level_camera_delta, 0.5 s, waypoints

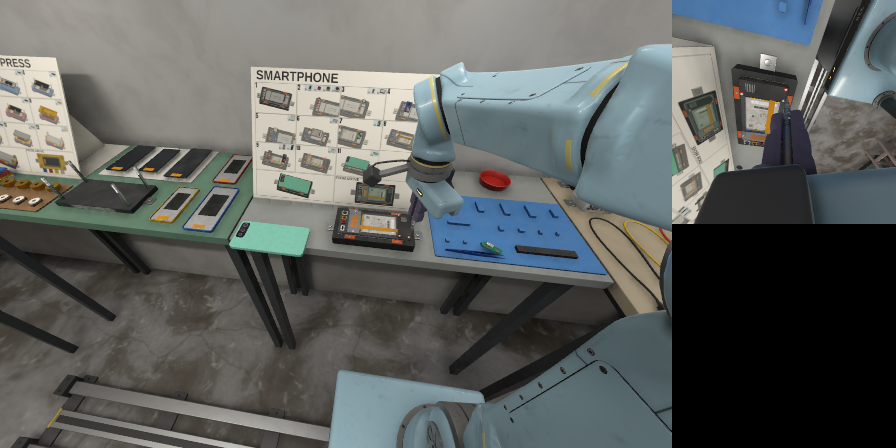R 151 326 349, 2 100 0, 27 0 -96, 7. Base. Head 8 46. Camera 427, 0 72 70, 100 0 0

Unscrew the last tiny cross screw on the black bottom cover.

R503501501501592500493 B500500500
